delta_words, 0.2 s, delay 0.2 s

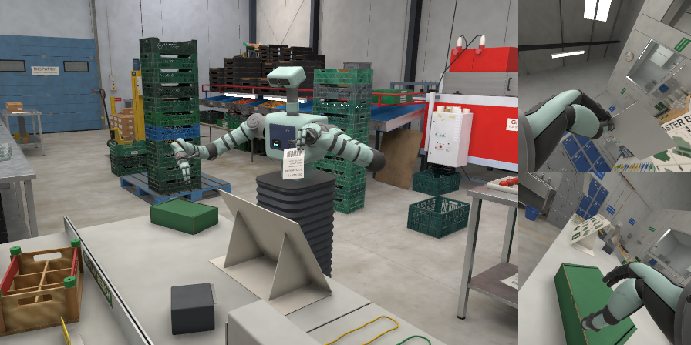R -322 490 1805, 23 95 -23, 9 -26 -96, 66, tips 13 0 105, 17 79 105, 4 78 105. L 145 253 1384, -20 57 -79, 14 82 55, 0, tips 12 -37 103, 18 -42 105, 3 -45 104. Base. Camera 655, 0 24 97, 100 -1 0

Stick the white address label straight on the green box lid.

R right 0t499501500i500500500m500499500 L right 0 tipaway 0t507471484i497528481m502513492 B537415556
